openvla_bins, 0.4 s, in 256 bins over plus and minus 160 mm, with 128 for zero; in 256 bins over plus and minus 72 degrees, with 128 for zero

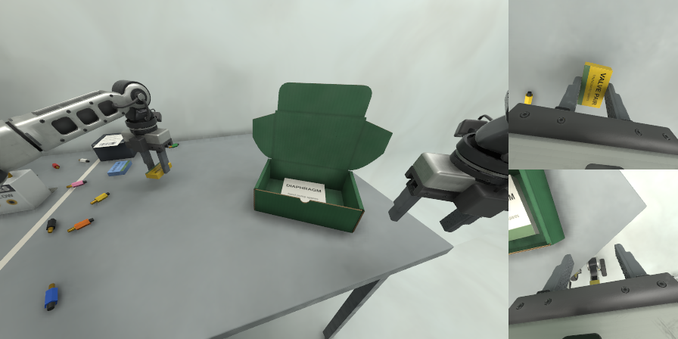R 295 85 298, 5 73 68, 96 16 -23, 70. L -293 -5 520, 0 83 55, 99 10 -14, 39. Base. Head 18 34. Camera 347, 0 -83 -55

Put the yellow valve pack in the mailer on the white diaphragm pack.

128 128 128 128 128 128 161 188 111 86 128 130 129 67 128 128 128 128 128
